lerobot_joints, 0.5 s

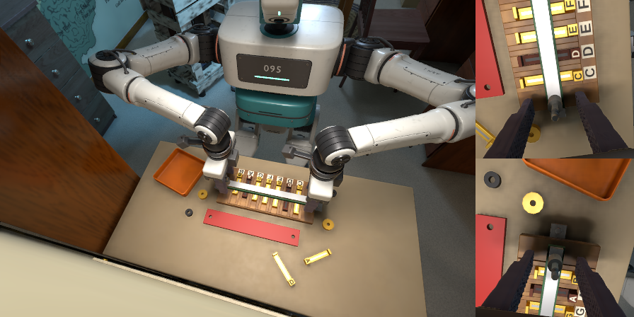R joints 110 28 -101 106 -74 84 -14, 410 -82 60, 0 0 -100, -100 0 0, 57. L joints 111 42 -102 112 -75 86 -23, 411 166 60, 0 0 -100, -100 0 0, 57. Torso joints 249. Base. Camera 704 79 715, -49 -19 -85, -25 97 -7
{"right_j1.pos": 109.7, "right_j2.pos": 27.6, "right_j3.pos": -101.0, "right_j4.pos": 106.2, "right_j5.pos": -73.8, "right_j6.pos": 83.7, "right_j7.pos": -13.8, "right_grip.pos": 45, "left_j1.pos": 110.6, "left_j2.pos": 42.3, "left_j3.pos": -102.4, "left_j4.pos": 112.0, "left_j5.pos": -75.5, "left_j6.pos": 86.0, "left_j7.pos": -22.6, "left_grip.pos": 45, "t1.pos": 249.2, "forward.pos": 0.0, "left.pos": 0.0, "turn_left.pos": 0.0}

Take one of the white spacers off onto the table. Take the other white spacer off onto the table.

{"right_j1.pos": 109.5, "right_j2.pos": 27.7, "right_j3.pos": -101.1, "right_j4.pos": 106.4, "right_j5.pos": -74.0, "right_j6.pos": 83.5, "right_j7.pos": -13.8, "right_grip.pos": 14, "left_j1.pos": 110.4, "left_j2.pos": 42.3, "left_j3.pos": -102.5, "left_j4.pos": 112.1, "left_j5.pos": -75.6, "left_j6.pos": 85.8, "left_j7.pos": -22.5, "left_grip.pos": 14, "t1.pos": 249.2, "forward.pos": 0.0, "left.pos": 0.0, "turn_left.pos": 0.0}
